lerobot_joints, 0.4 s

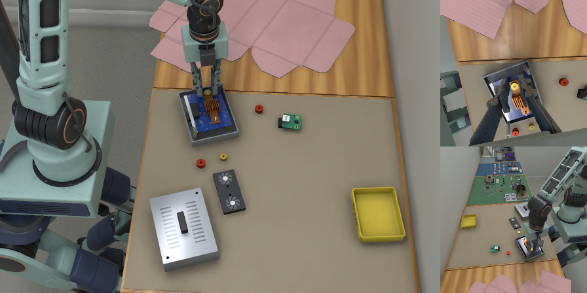R joints -70 11 -36 125 9 46 -74, 321 222 61, 0 0 -100, 98 22 0, 22. Torso joints 238. Base. Camera 417 -712 1176, -4 56 -82, 100 6 -1
{"j1.pos": -70.1, "j2.pos": 11.1, "j3.pos": -35.6, "j4.pos": 125.2, "j5.pos": 9.0, "j6.pos": 46.0, "j7.pos": -73.9, "grip.pos": 16, "t1.pos": 238.2, "forward.pos": 0.0, "left.pos": 0.0, "turn_left.pos": 0.0}

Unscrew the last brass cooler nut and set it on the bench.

{"j1.pos": -75.5, "j2.pos": 12.8, "j3.pos": -42.4, "j4.pos": 124.5, "j5.pos": 11.8, "j6.pos": 46.5, "j7.pos": -33.1, "grip.pos": 0, "t1.pos": 238.6, "forward.pos": -0.1, "left.pos": 0.0, "turn_left.pos": 0.0}
